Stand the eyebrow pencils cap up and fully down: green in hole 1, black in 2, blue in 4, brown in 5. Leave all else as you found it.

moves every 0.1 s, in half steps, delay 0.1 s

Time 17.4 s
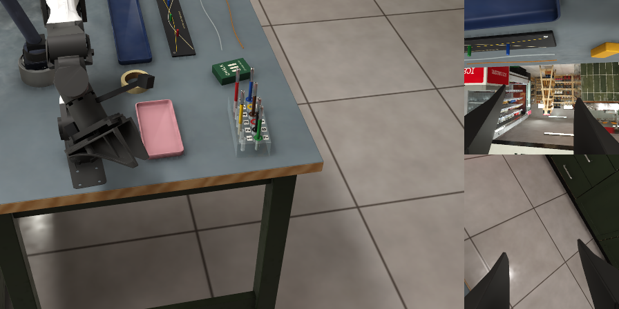C544 R466715465552565444479447418075 L440729675586551505506480598075

hold
R504498504498494504500
R524496519490468519500
R557490546472424541500
R587488577451370566500
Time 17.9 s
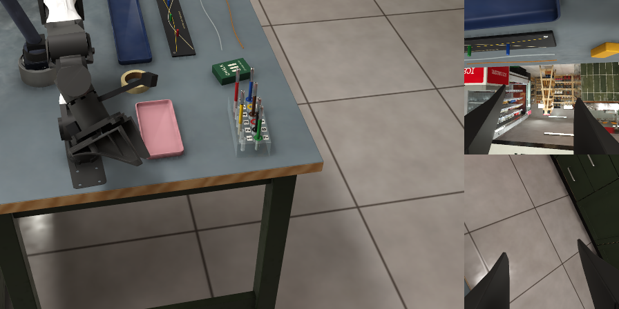C544 R469715467554567448493442418075 L440729675586551505506480598075

R600492604428322580500
R600500622406284583500
R597508628395262572500
R595514628396254558500
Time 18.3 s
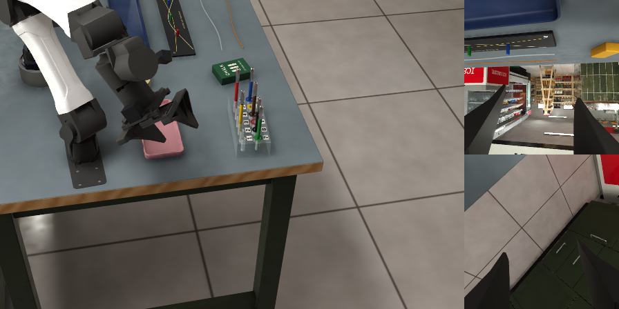C544 R487713487558579482581442507075 L440729675586551505506480598075

R590516621408274540500
R576516608426314526500
R554510585451370515500
R526504551475430507500
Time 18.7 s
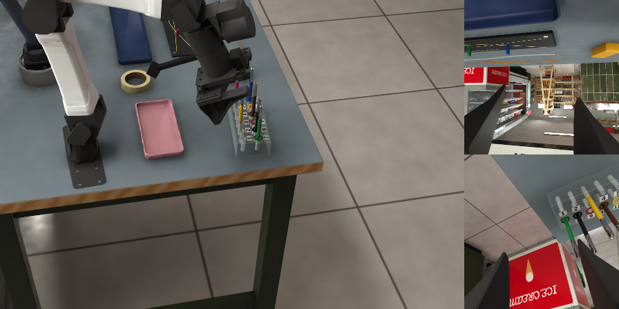C544 R504716508543590505501494600075 L440729675586551505506480598075

hold
R499500506
hold
R500500500500500502460
R519498504502500502460
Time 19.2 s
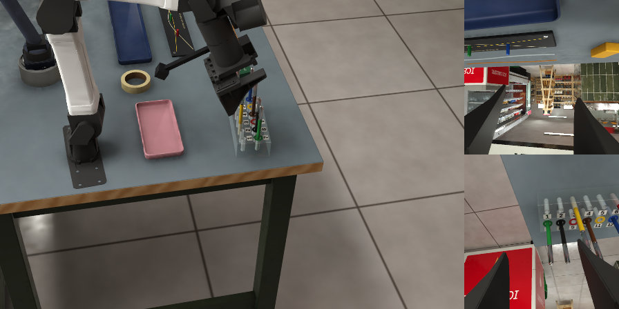C544 R506716512541591508482500598075 L440729675586551505506480598075

R544496513504500500460
R562504517506502499474
R569518521508502497500
R554520518
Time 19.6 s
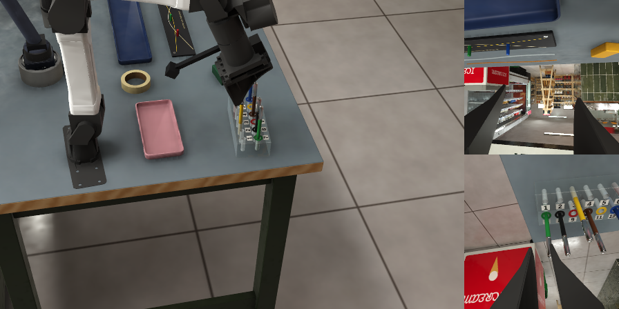C544 R514717514541591510483497598019 L440729675586551505506480598075

R529512511
hold
hold
R515508506504498498500
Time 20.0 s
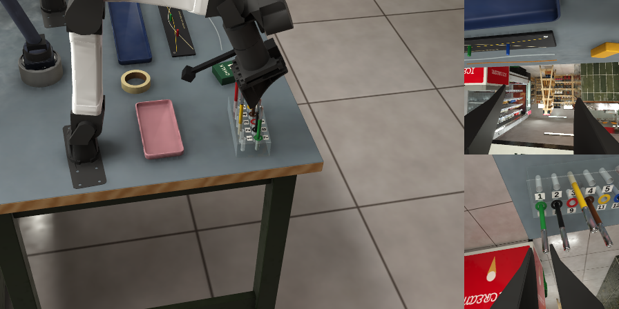C544 R518719515542590511483496598019 L440729675586551505506480598075

R525522509
R530538513
R523550510502500500500
R513546509
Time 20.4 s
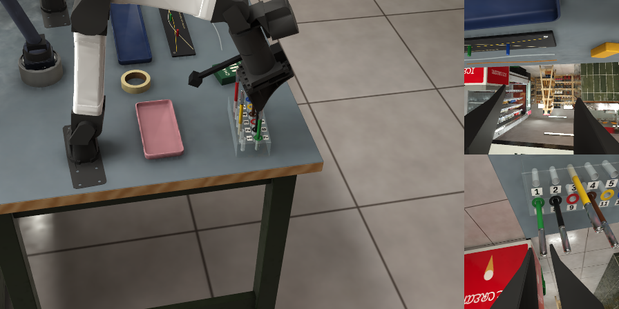C544 R523723517543589512482495598019 L440729675586551505506480598075

R505536506502500500500
R500520504
hold
R500504504
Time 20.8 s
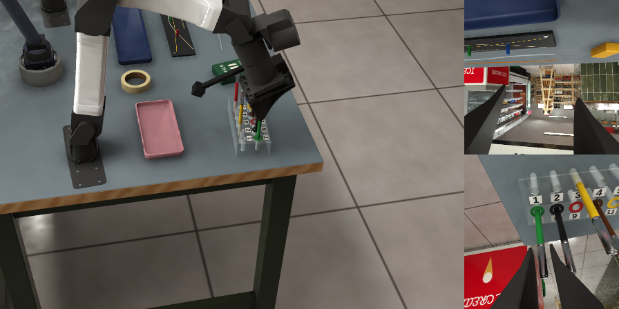C544 R524729517543589513482494598019 L440729675586551505506480598075

R500502504502500500481
hold
hold
hold
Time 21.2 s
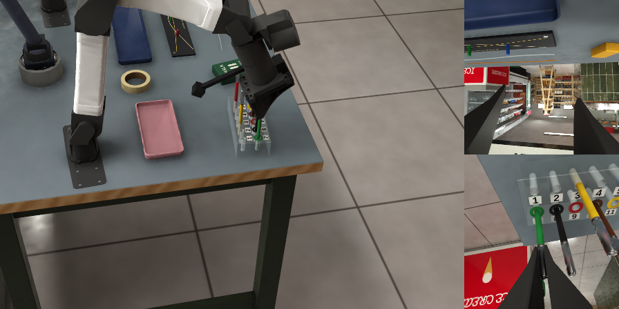C544 R524729517543589513482494598007 L440729675586551505506480598075

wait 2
R500492502
R500480502
R500464504
R499456506
R501454506
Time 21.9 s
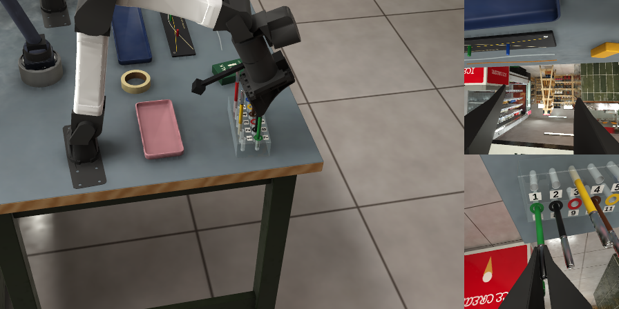C544 R524726517543589513483494598007 L440729675586551505506480598075

R498460502
R492468499
R483478496
R473486495
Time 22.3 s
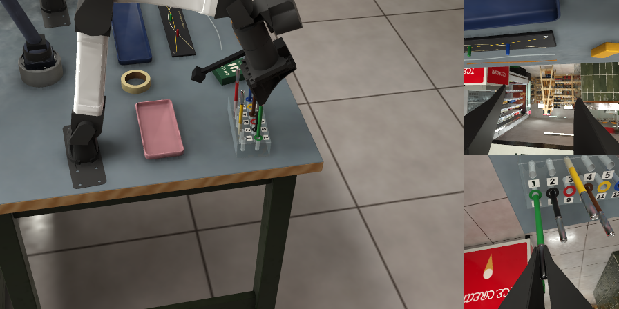C544 R523719517543589513483494598007 L440729675586551505506480598075

R469492491
R467502492
R473508495
R484508498
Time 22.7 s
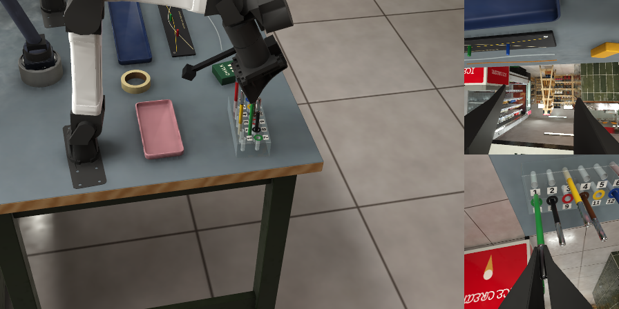C544 R518718516543589514482494598007 L440729675586551505506480598075

hold
hold
hold
R500500498
R498502498
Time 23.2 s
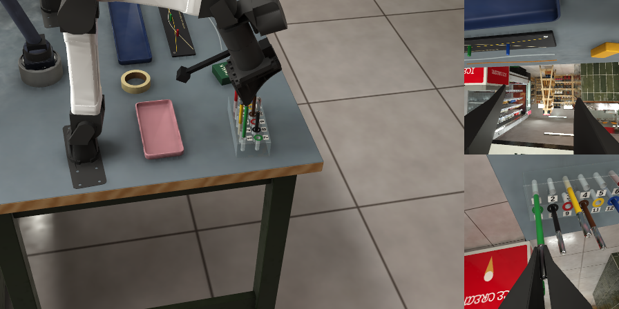C544 R516719515543589513483494598007 L440729675586551505506480598075

R498504500
R498506502
R500510498
R500512498
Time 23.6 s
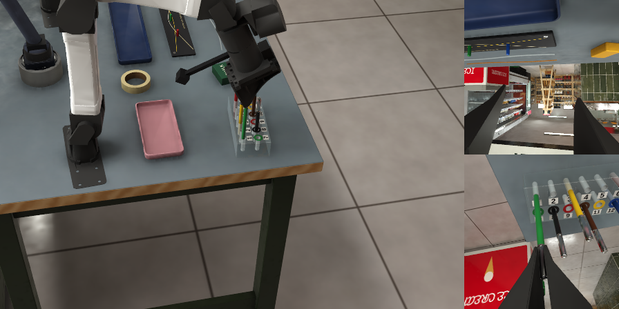C544 R516720516543589513482494598007 L440729675586551505506480598075

R500510502
hold
R500500498
hold
R500502502
R500510502
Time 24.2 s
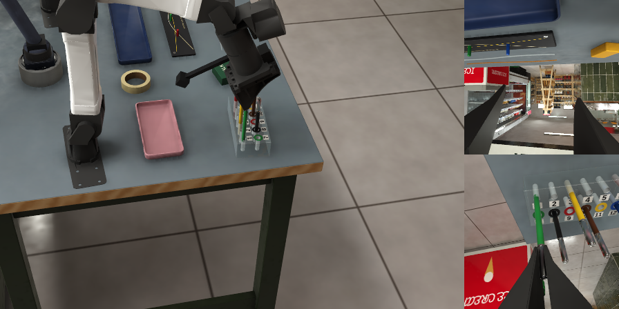C544 R516722515543589513483494598007 L440729675586551505506480598075

R500518498
R500528500
R502532504498498498500
R500528502
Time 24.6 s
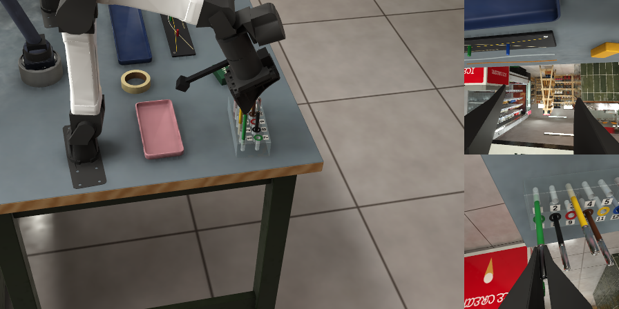C544 R516726516543589514482494598007 L440729675586551505506480598075

R500520502
R500512502
hold
hold
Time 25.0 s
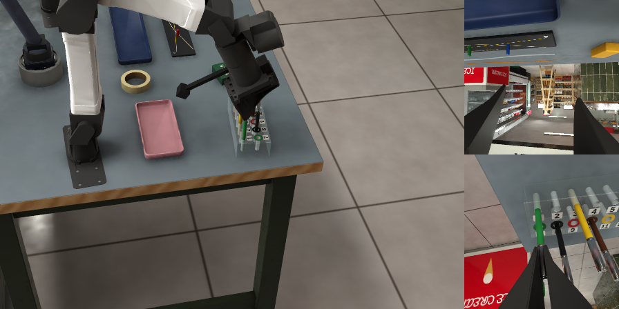C544 R516729516544589513482494598007 L440729675586551505506480598075

R498504500500500500512
hold
hold
hold
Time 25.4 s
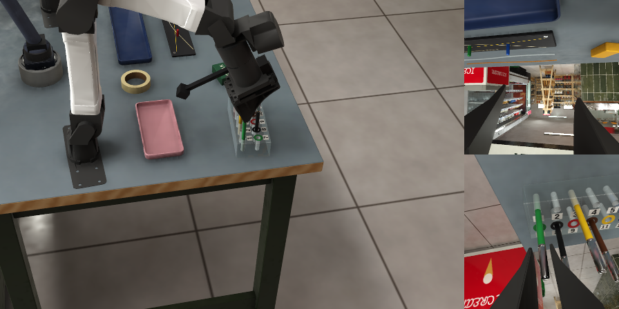C544 R516729516543589513482494598019 L440729675586551505506480598075

hold
hold
R500484502
R500464504
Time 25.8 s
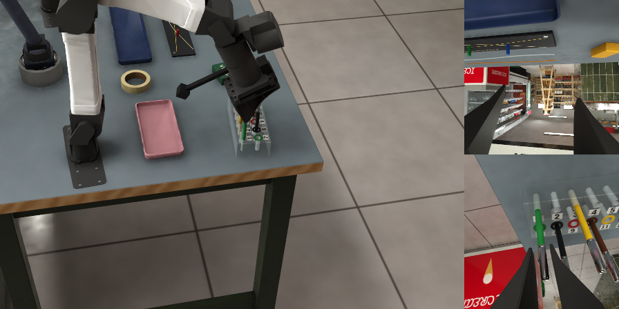C544 R516729516543589513482494598019 L440729675586551505506480598075

R502446502500502500500
R504442502
R507454511
R509472523498500502500
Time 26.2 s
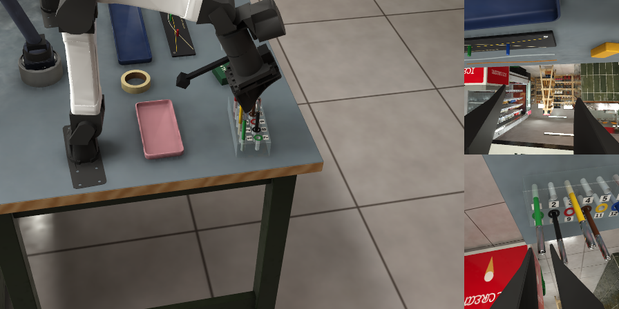C544 R516721516544589513483494598019 L440729675586551505506480598075

R510494533
R510506533
R505508524
hold
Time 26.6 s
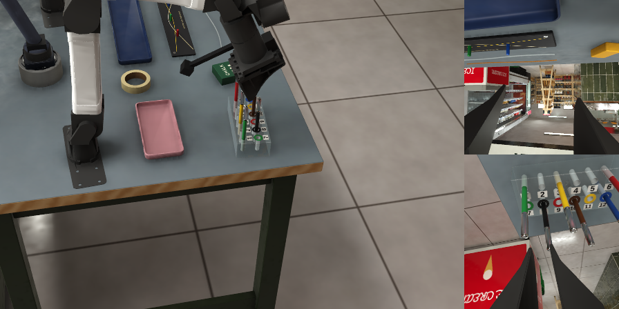C544 R518719522542590512483495598019 L440729675586551505506480598075

hold
hold
R512512503
R521526506
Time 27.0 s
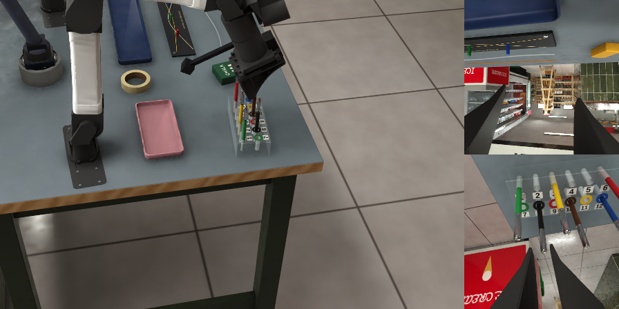C544 R518719522542590513482495598019 L440729675586551505506480598075

R525540507
R521548508
R513542507
R507530505
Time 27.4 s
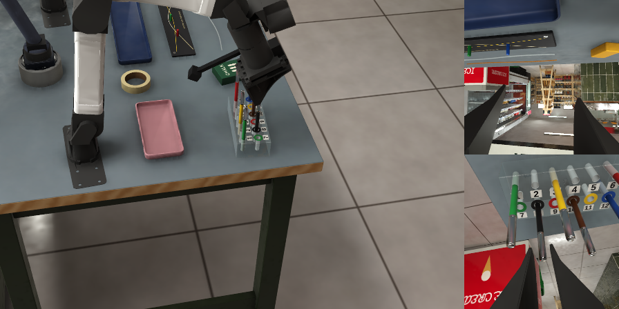C544 R522725523543589512482495598019 L440729675586551505506480598075

hold
hold
R500506500
R500506500500500500481
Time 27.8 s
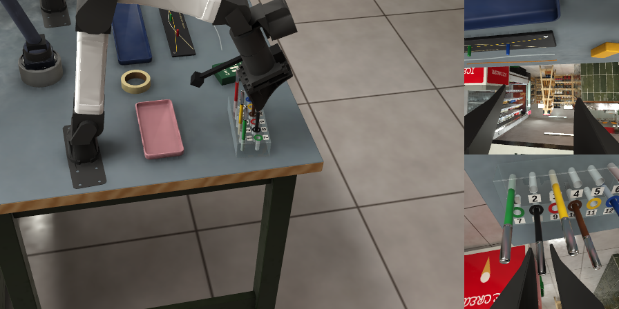C544 R523728524543589513482495598019 L440729675586551505506480598075

hold
hold
R500504502500500502500
hold
R498504504
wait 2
R500496500
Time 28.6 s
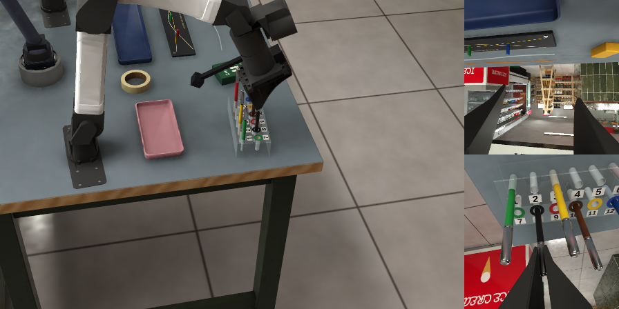C544 R523728524543589512482495598007 L440729675586551505506480598075

R500484500
R500468502
R502460500
R502458500
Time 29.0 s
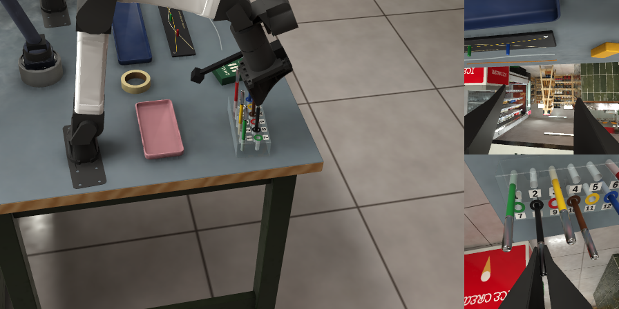C544 R523724523543589512483495598007 L440729675586551505506480598075

R500460500
R492468499
R486478498
R475486497
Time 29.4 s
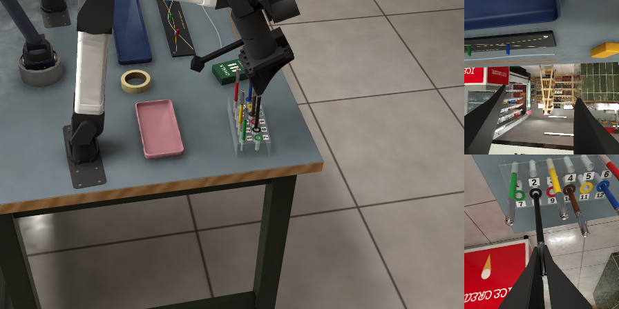C544 R522718523542590512483495598007 L440729675586551505506480598075

R469488493
R467496494
R473504495
R484508498
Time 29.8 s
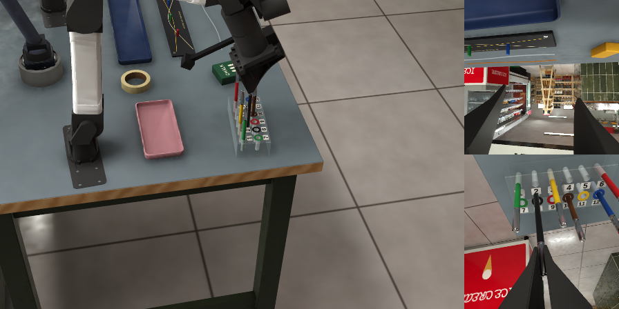C544 R517717522543590512483495598007 L440729675586551505506480598075

hold
hold
hold
R498502502
R496506502
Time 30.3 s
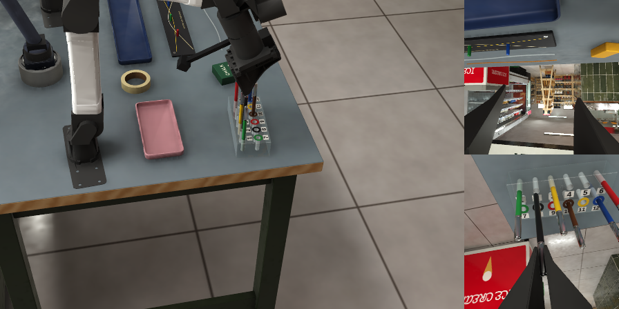C544 R516718522542590512483495598007 L440729675586551505506480598075

R496508500
R498508502
R498512502
R496514502
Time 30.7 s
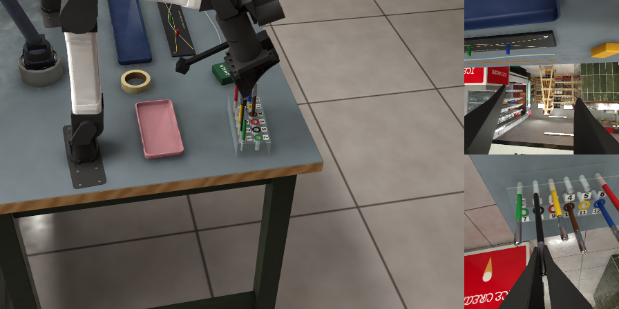C544 R515719523542590512483495598007 L440729675586551505506480598075

R496510502
R498506502
hold
hold
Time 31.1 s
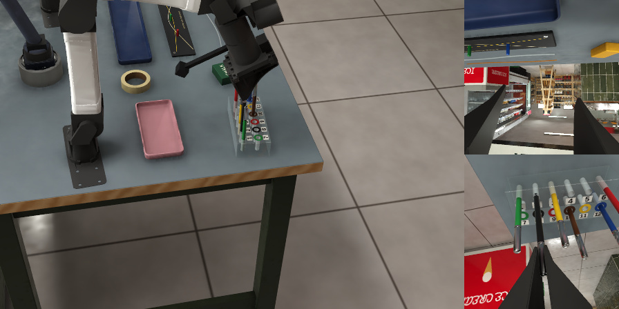C544 R515721523542590513483494598007 L440729675586551505506480598075

R498508502
R498520502
R500530500502500498500
R500532500
R498526504
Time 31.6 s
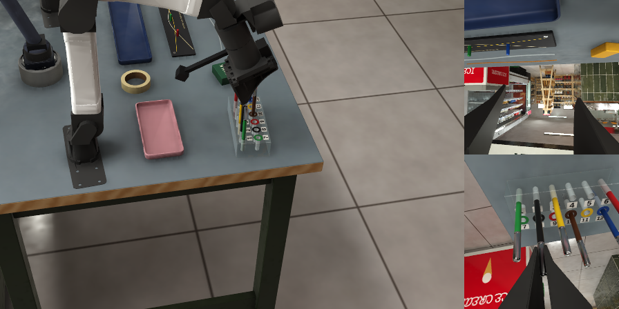C544 R515725522543590513483494598007 L440729675586551505506480598075

R498518504
hold
hold
R498504502500500498512
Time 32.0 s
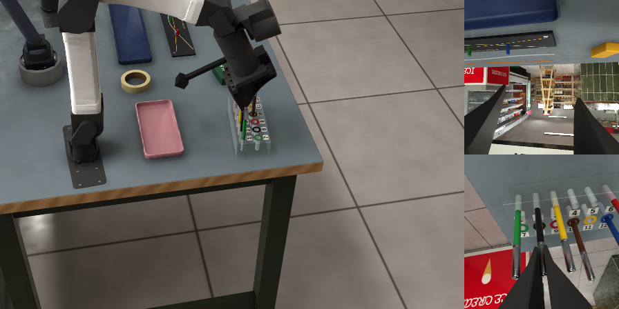C544 R515728523543589513482494598007 L440729675586551505506480598075

hold
R500504502
hold
hold
hold
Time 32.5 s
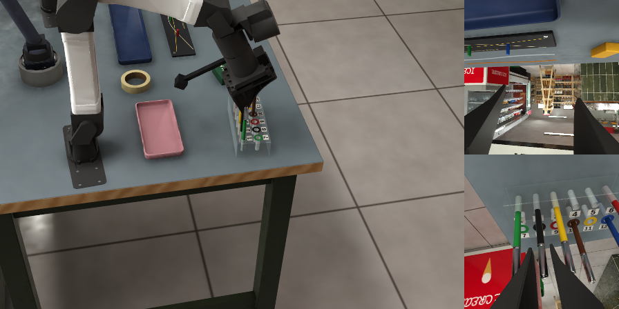C544 R515729523543589513482495598019 L440729675586551505506480598075

R500484502
R500466502
R502450502
R502446504
R502456516502502500500
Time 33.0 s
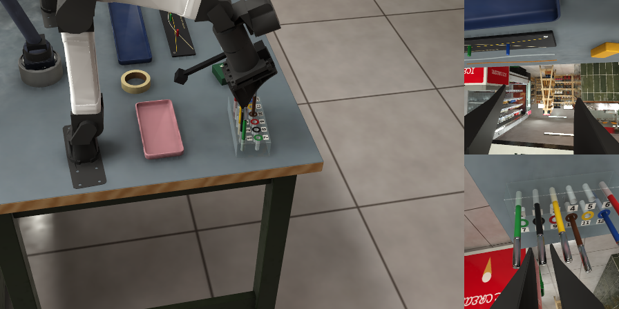C544 R515724523543589513482494598019 L440729675586551505506480598075

R500472534
R499486563
R497492585
R500498595
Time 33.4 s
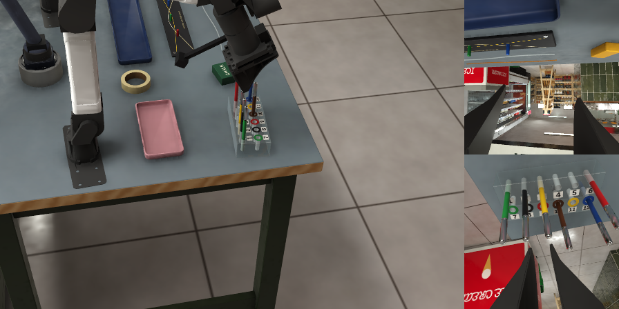C544 R515718529544589513483494598019 L440729675586551505506480598075

R500502593
R500506576
R498508555
R499506530
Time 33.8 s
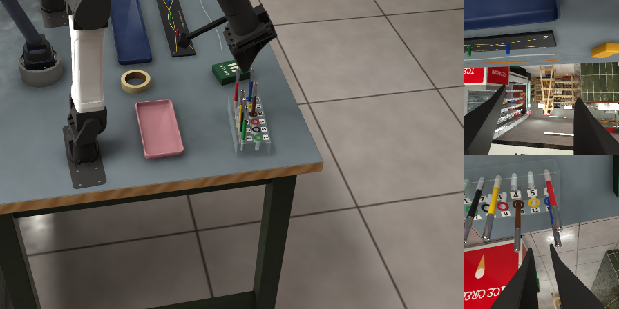C544 R515718545544589513483493598019 L440729675586551505506480598075

hold
R503500506
hold
R506502503
R515510504
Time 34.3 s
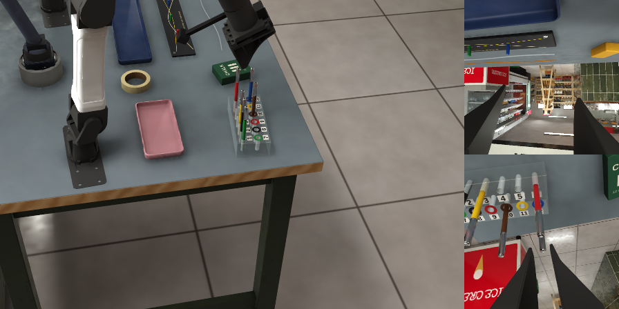C544 R514719549543589513483494598019 L440729675586551505506480598075

R523522508500498500500
R525538507
R525548503500498500500
R516544498
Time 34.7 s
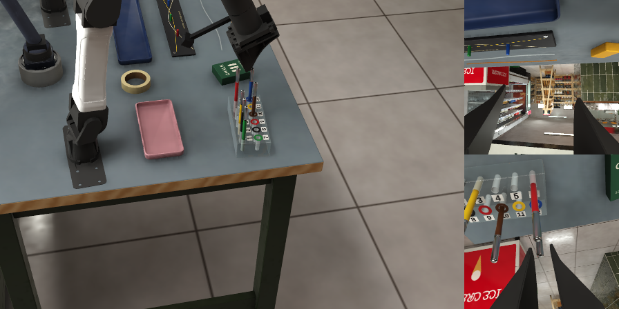C544 R518724550543589514482493598019 L440729675586551505506480598075

R510534497
R502520498
hold
R500508500500498502500
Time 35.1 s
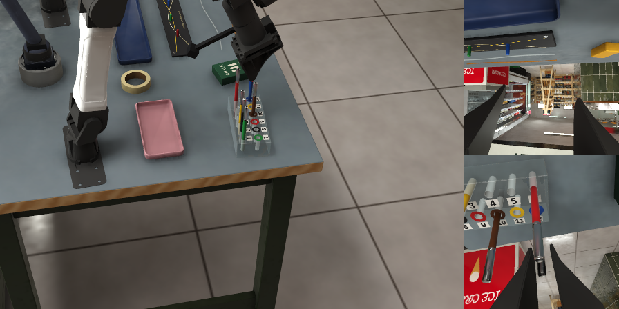C544 R519729550543589514482493598019 L440729675586551505506480598075

R500506500500498502481
hold
R502504498
hold
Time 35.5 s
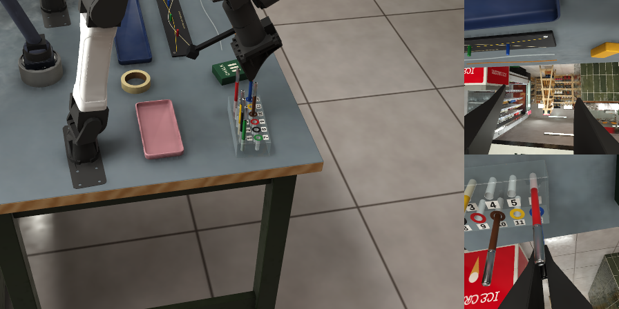C544 R519729550543589514482494598007 L440729675586551505506480598075

hold
hold
R500492500
R502480500
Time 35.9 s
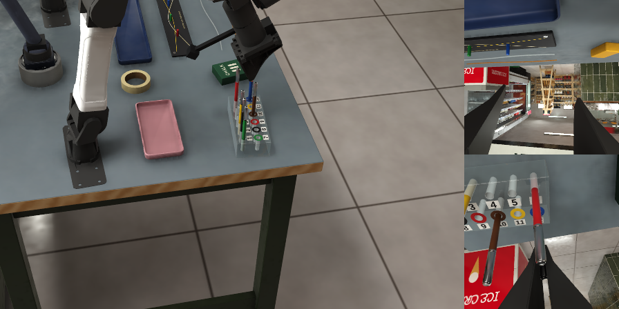C544 R519729550543589514482494598007 L440729675586551505506480598075

R504466500
R504458500
R502456500
R500462498
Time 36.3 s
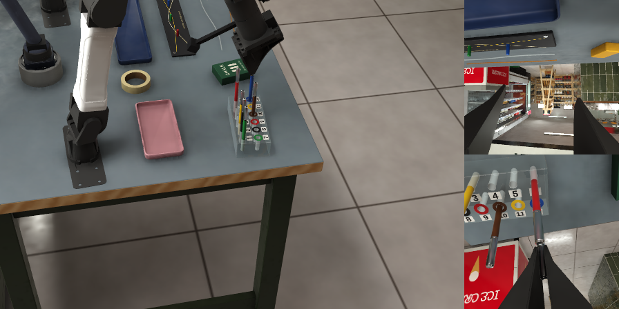C544 R520723550542589514482494598007 L440729675586551505506480598075

R499472492
R496482482
R489488469
R481490458
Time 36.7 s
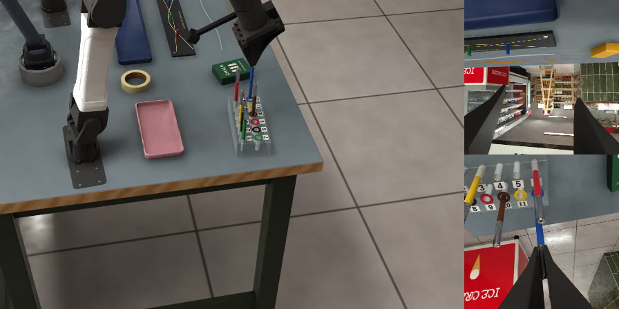C544 R519719548542590514482493598007 L440729675586551505506480598075

R477494452
R477500452
R483504460
R489506471
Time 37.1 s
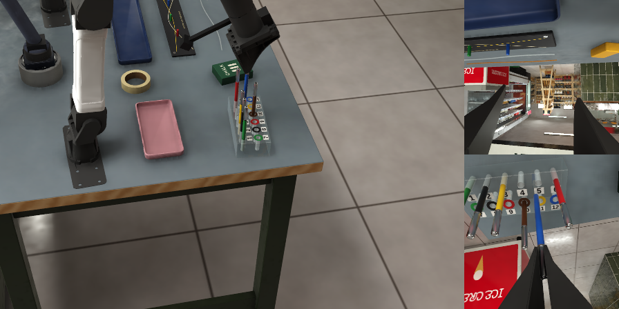C544 R516718540542590514482493598007 L440729675586551505506480598075

R494504485
hold
hold
R500498498
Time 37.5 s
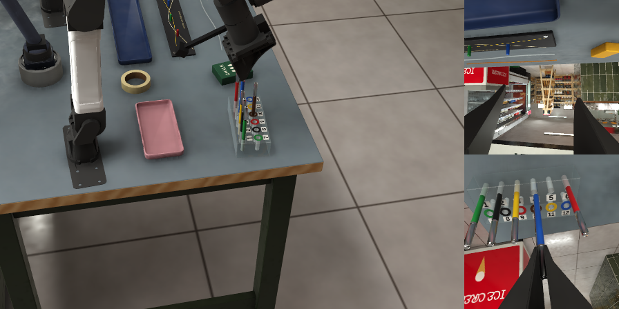C544 R514719536542590514482494598007 L440729675586551505506480598075

hold
R498500498
R498502498
R498504498
R498506498
R498510498
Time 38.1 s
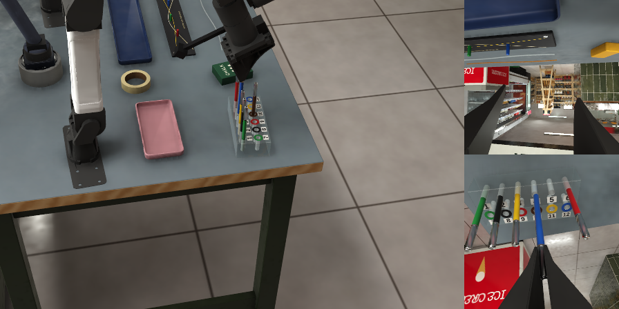C544 R513719536542590514482494598007 L440729675586551505506480598075

R496514498
hold
hold
hold
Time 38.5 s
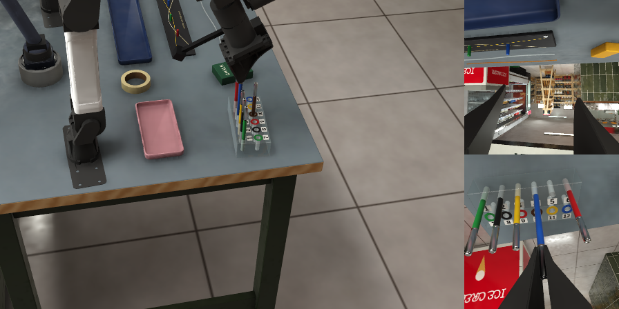C544 R513720536543589514482493598007 L440729675586551505506480598075

R502502500
R502494500
R502496500
R502500500500500500500
R502508500
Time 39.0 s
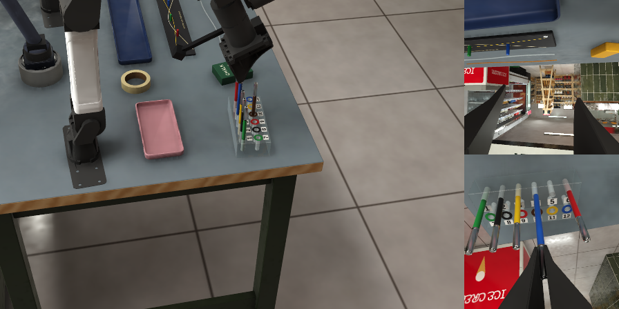C544 R513720536542590514482494598007 L440729675586551505506480598075

R502514500
R500514500
hold
hold
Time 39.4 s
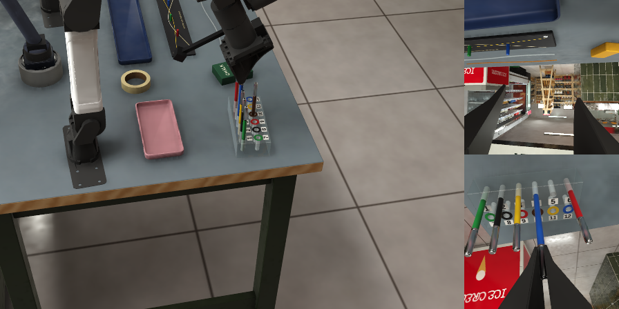C544 R513721536543589514482494598007 L440729675586551505506480598075

R498504500
R498506500
R498514502
R498524502
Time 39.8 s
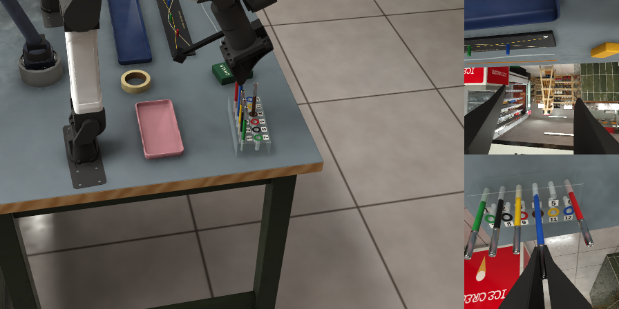C544 R513722536543589513482494598007 L440729675586551505506480598075

R500532500
R500534500502500500500
R500530500
R498524504
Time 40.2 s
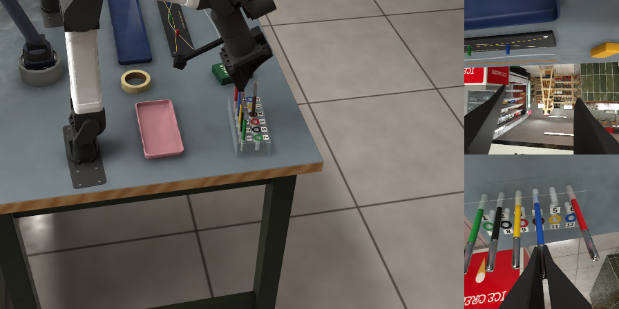C544 R513727536543589514482494598007 L440729675586551505506480598075

R498514504
hold
hold
R498506502502500500512
